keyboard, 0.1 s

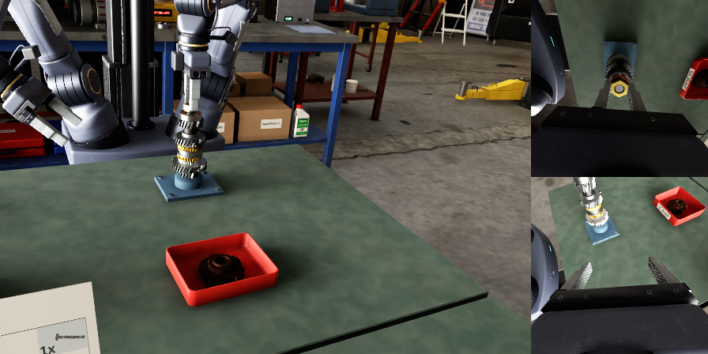R -378 395 980, 76 64 7, 10 0 -100, 105. L -135 345 1084, 0 100 0, 40 0 -92, 29. Base. Camera 1362, 4 43 90, 100 -10 0

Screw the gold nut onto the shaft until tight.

L> e13 x29
